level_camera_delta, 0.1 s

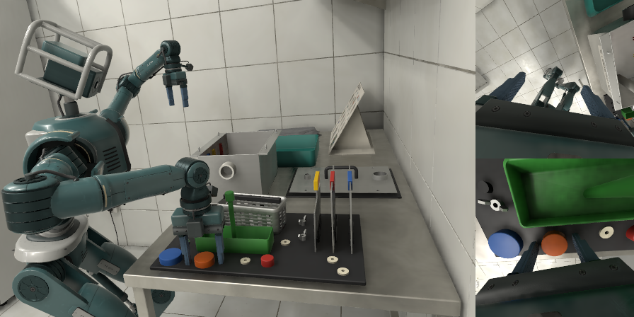R -123 442 745, 0 100 0, 99 0 -11, 66. L -253 162 1449, 0 100 0, 59 0 -81, 110. Base. Camera 464, -3 27 96, 99 10 0

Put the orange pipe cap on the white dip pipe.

R500501500500500500460 L500500500 B500500500
